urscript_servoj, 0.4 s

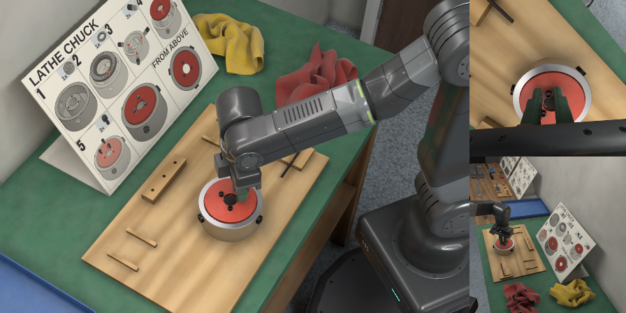R joints 15 18 94 0 68 -8, 433 -167 83, 0 0 -100, 11 99 0, 16. Torso joints 347. Camera 715 489 1147, -23 -55 -80, -92 39 -1
servoj([0.2605, 0.3215, 1.6398, 0.0014, 1.1789, -0.1470])
rq_move(219)
set_torso([0.347])

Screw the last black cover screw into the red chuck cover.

servoj([0.2591, 0.3224, 1.6405, 0.0008, 1.1800, -1.1051])
